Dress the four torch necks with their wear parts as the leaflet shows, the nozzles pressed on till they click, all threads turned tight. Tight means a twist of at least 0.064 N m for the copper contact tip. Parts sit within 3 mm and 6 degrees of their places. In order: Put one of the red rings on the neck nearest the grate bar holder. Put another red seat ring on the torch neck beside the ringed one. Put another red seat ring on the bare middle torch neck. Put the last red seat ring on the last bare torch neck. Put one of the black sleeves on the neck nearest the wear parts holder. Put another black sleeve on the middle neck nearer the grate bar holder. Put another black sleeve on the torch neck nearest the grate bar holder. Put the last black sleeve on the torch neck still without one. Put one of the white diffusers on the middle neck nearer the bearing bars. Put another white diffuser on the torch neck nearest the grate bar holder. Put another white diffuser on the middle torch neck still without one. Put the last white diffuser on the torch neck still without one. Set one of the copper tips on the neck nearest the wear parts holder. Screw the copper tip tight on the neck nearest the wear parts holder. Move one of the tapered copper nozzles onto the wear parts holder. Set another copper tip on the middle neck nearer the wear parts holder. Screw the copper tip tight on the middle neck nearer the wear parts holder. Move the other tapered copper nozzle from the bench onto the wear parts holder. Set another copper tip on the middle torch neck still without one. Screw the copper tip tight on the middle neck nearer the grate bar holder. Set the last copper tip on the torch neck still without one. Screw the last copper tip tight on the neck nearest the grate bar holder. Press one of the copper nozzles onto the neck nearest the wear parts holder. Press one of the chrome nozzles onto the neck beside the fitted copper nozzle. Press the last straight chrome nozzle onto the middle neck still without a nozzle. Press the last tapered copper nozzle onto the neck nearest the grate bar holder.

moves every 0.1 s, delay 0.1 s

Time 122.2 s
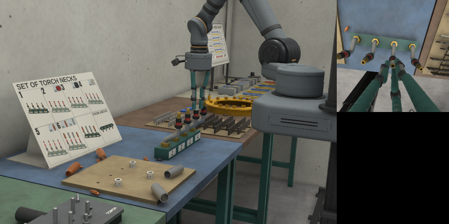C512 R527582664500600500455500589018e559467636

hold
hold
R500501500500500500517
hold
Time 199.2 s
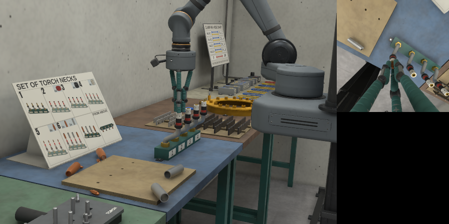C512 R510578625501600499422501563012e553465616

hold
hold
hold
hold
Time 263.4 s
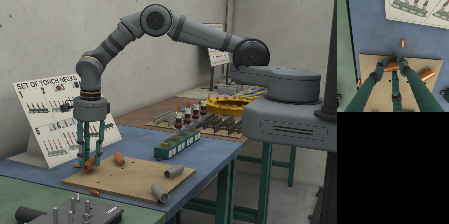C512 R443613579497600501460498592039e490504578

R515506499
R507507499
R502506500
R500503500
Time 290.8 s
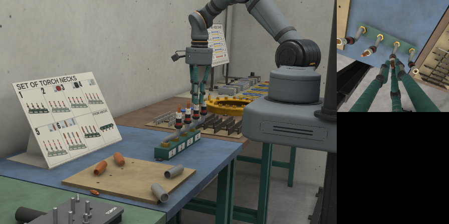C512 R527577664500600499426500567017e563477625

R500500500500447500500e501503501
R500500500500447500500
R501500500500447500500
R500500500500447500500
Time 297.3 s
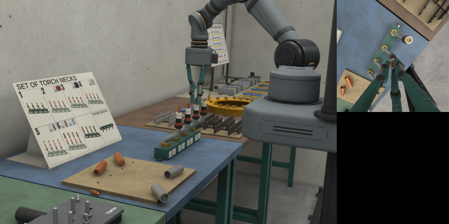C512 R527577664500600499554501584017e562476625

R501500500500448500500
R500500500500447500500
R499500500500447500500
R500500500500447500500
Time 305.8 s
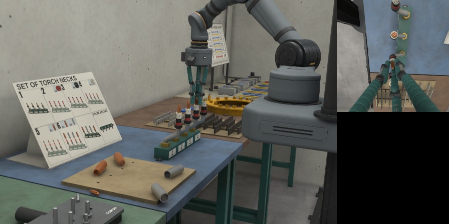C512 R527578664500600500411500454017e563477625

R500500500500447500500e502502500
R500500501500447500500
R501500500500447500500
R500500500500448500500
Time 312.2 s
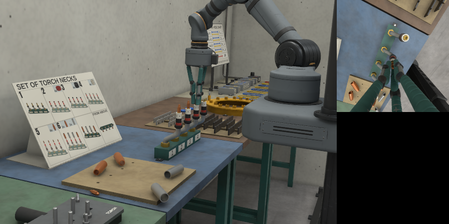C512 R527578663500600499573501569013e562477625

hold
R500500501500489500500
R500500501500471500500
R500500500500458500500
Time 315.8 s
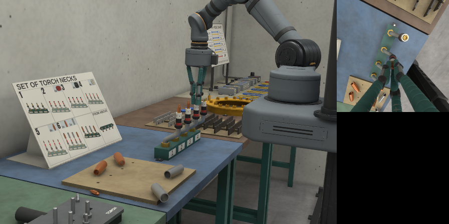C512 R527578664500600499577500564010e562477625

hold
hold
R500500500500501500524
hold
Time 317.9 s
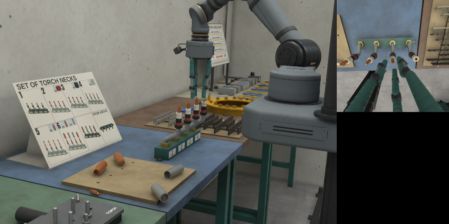C512 R527569663499600500470500595034e564475623

R486482476501494498500
R478493464502492497500
R475498456503490497500
R473500453502490497500
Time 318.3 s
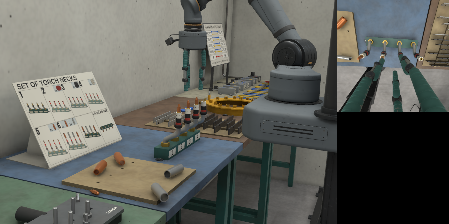C512 R519562651503600503459498591051e562469615

R473500453502490497500
R473500454502490497500
R473500453501490497500
R473500453501490497500e480502479
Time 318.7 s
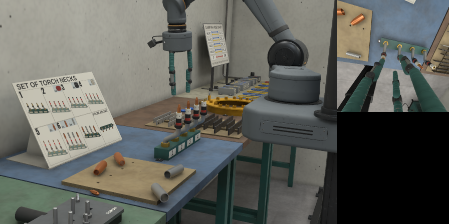C512 R507562631506600508446497584051e554467605

R473501452501489497500e478505479
R474503453501489497500
R474506454501490497500
R472509454502490497500
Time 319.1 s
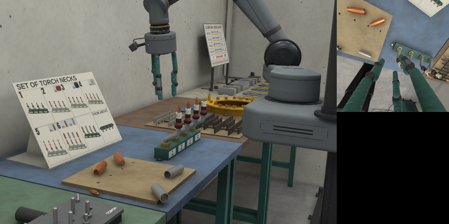C512 R495563611510599511433498574051e544468596

R473512454502490496500
R474516455501490496500
R475519457501490497500
R476522458501490497500
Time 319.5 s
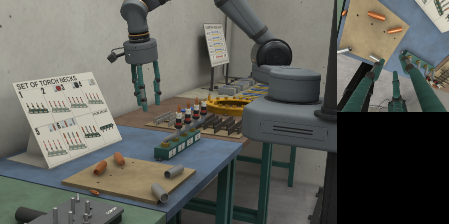C512 R483569591514598515422501563051e529473585

R477525459501490497500
R477528460500490496500
R477530461500490496500
R478532462501490497500e471531470
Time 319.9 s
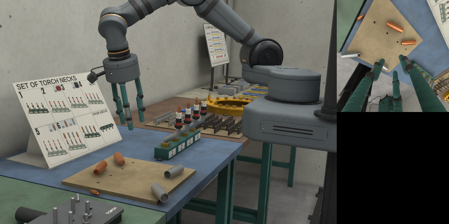C512 R473580573518597519414506550051e514482573

R478532462501490497500
R478531462500490497500
R478531462500490497500
R478531463500490497500
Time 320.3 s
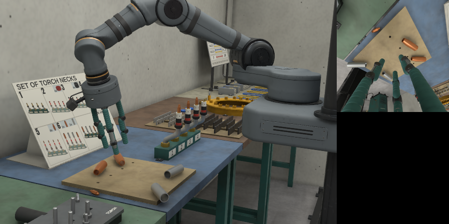C512 R463594557521595523408511537051e499496559

R479530465500490497500
R482526470500492497500
R485520475500494498500
R489514483500495499500
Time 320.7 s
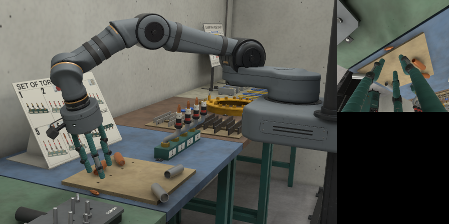C512 R455607542524593526405518525051e487511544

R494508491500497500500
R497504497
hold
hold
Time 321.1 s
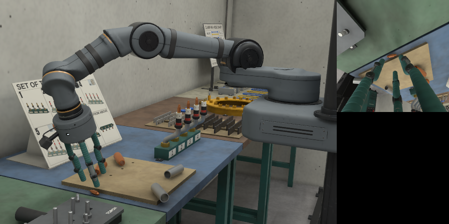C512 R452610539524593527404518521051e484516539

hold
hold
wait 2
R501505501500499500500
R503512502
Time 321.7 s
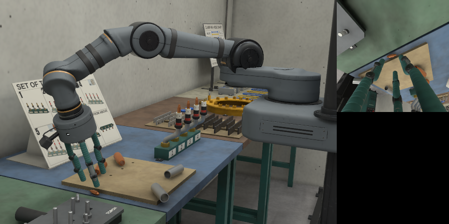C512 R452610539524593527404518521051e484516539

R504517504500499500500
R504518504
R504514503
R502509503
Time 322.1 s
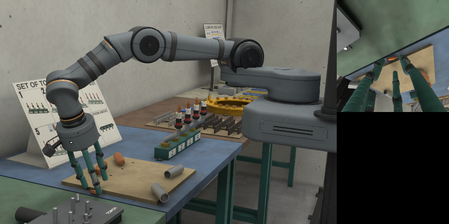C512 R454617540523593528404518520051e484519540

R500504501
hold
hold
R500502501500500500487
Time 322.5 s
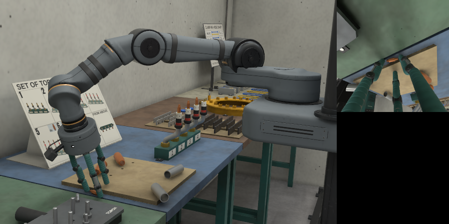C512 R454618540523593527404518520051e484521540

hold
hold
hold
hold
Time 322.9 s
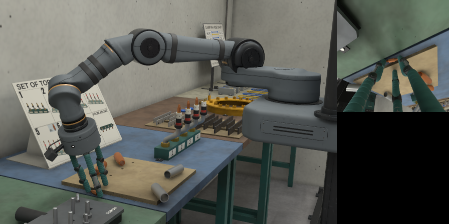C512 R454619540523594527404518520042e485520540

hold
R500501501501500500495
hold
hold
hold
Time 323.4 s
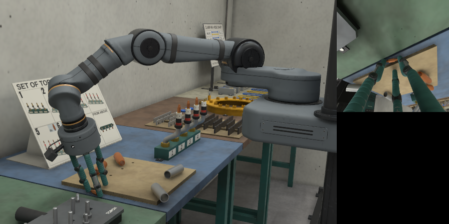C512 R454619540523593527404518520041e485521540

hold
R498495499
R498488498
R502485502
R508488510
R516493520
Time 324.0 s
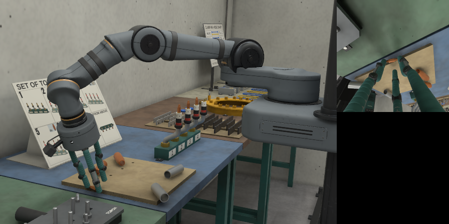C512 R454615540523593528404518520041e485517540

R520498526e515490523
R518502523e513495520
R514505516e508498513
R506507507e502500505
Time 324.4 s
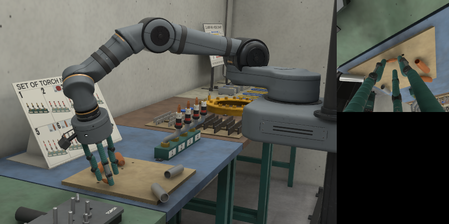C512 R462613550523593528404517520041e491513549

R501507502
R500504500
hold
hold
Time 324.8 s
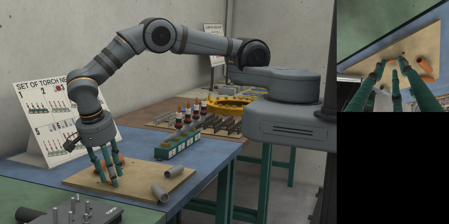C512 R463616552523593528404518520041e491513550

R500501500500500500513
hold
hold
hold
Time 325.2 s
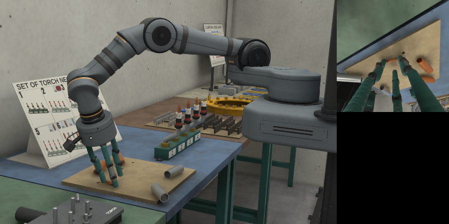C512 R463616552523593527404518520046e491513550

hold
hold
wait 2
R498494499
R496488498500498500500
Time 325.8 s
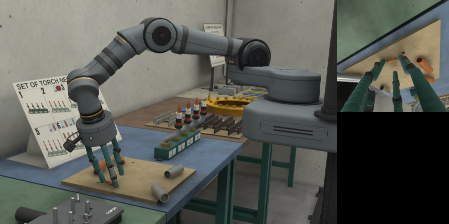C512 R464615552523593527404518520053e491513550

R496489498498493499500
R498493500495488498500
R499495501494485498500
R499496501493484498500
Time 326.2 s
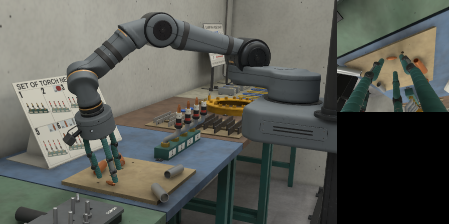C512 R462611551521594526402520507054e492510550

R499497500493483498500
R498498501494483498500
R499499500494483499500
R499499501494483499500
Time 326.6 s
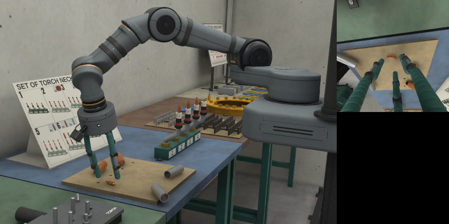C512 R461610551517596521405522479054e494506553

R500499501494484499500
R499498500494484499500
R499498501495483499500
R499499501495483500500
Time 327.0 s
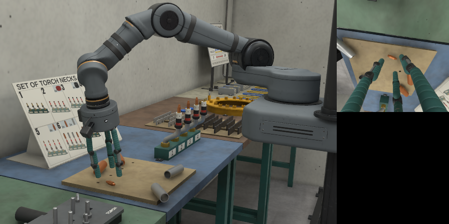C512 R461609552513598516413519454054e496503556

R500500501495483500500
R500499500495483500500
R499499501495483500500
R499499500495483500500
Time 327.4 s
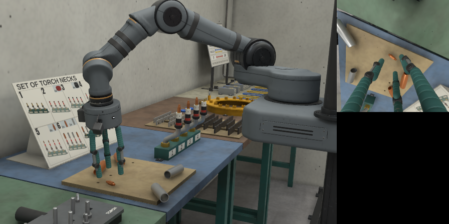C512 R461609552509599512429515431054e499501558

R499499500495483501500e507497508
R499499500495483501500
R500499501496483501500
R500499501496483501475
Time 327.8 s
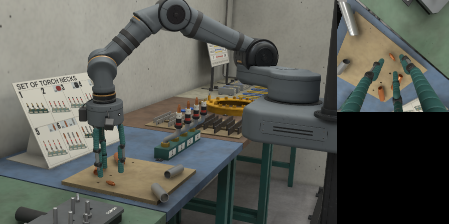C512 R461609552505600507449508414054e501499562

R499500501496483501500
R499499500497485502500
R500499500498488502500
R500499500498490501500
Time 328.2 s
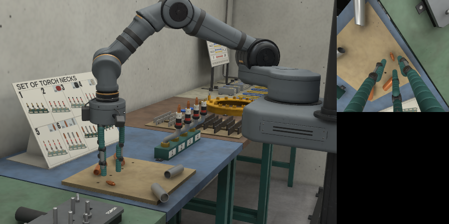C512 R460608552501600503471503404037e503497564

R500500500498492500500
R499500501499495500500
R499500501499497501500
R500500500
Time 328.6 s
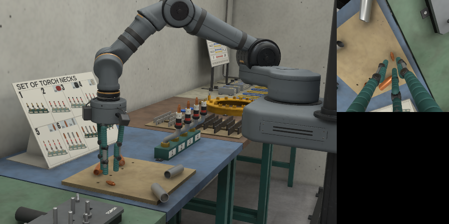C512 R460608553500600501482501402029e504497565

R501500500500500500500
hold
hold
hold
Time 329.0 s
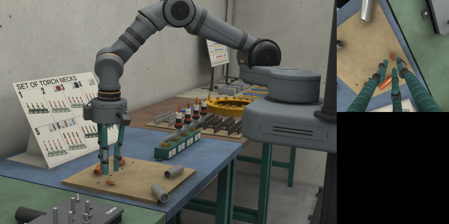C512 R460608553500600500482500402029e504497565

hold
R500506499
R500513499500501500500
R499517499
R499518499
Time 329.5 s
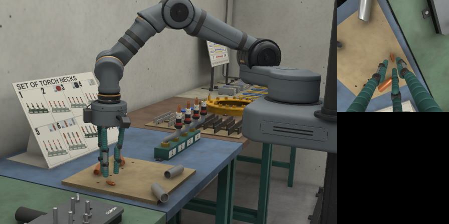C512 R460611552500600500482500402029e503498565

R500515500
R500510500
hold
hold
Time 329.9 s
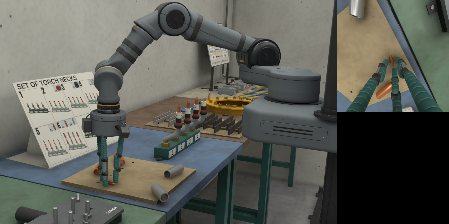C512 R460617552500600500481500402029e501503564

R500501500500500500470
hold
hold
hold
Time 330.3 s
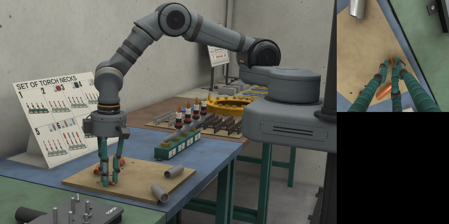C512 R460618552500600500481500402020e501503564

hold
hold
hold
hold
